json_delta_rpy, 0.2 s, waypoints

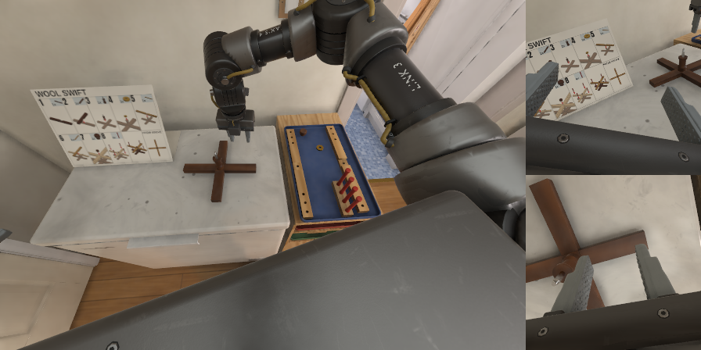R 580 -96 1017, 16 -7 -98, -39 -92 0, 46. L 411 478 1145, 77 -63 -8, -61 -68 -41, 110. Base. Head -19 57. Camera 117 -24 1487, 52 -17 -84, -32 -95 0

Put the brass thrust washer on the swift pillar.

{"right": {"position": {"x": -5.3, "y": -51.1, "z": 0.1}, "rotation": {"roll": -2.4, "pitch": -5.0, "yaw": -1.3}}, "left": {"position": {"x": -0.3, "y": 1.7, "z": -0.7}}}
